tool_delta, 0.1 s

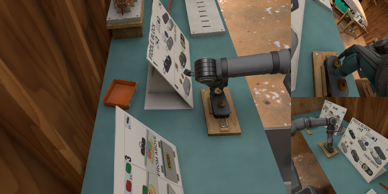R 190 662 567, 0 100 0, 75 0 66, 25, tips 13 14 104, 12 65 105, 5 37 62. Base. Camera 724, -9 76 65, 99 12 0

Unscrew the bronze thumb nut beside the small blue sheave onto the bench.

R500500499500500491496t500503500i500496500m500500500
